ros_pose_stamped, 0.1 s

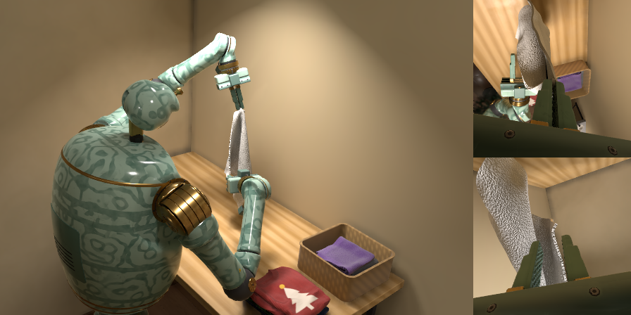R 475 42 248, 35 90 -27, -93 37 0, 26. L 544 120 474, 13 -33 -93, 88 -40 26, 3. Base. Camera -548 -1109 1041, 60 68 -42, 76 -64 6
right_pose: {position: {x: 0.4749, y: 0.0418, z: 0.2476}, orientation: {x: -0.448, y: 0.659, z: 0.339, w: 0.500}}
right_gripper: {position: 0.0261}
left_pose: {position: {x: 0.5441, y: 0.1196, z: 0.4741}, orientation: {x: 0.836, y: 0.517, z: -0.034, w: 0.178}}
left_gripper: {position: 0.0032}
base: {forward: 0.0000, left: 0.0000, turn_left: 0.000}

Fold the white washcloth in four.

right_pose: {position: {x: 0.4756, y: 0.0440, z: 0.2473}, orientation: {x: -0.448, y: 0.659, z: 0.339, w: 0.500}}
left_pose: {position: {x: 0.5440, y: 0.1195, z: 0.4745}, orientation: {x: 0.837, y: 0.517, z: -0.034, w: 0.178}}
left_gripper: {position: 0.0000}
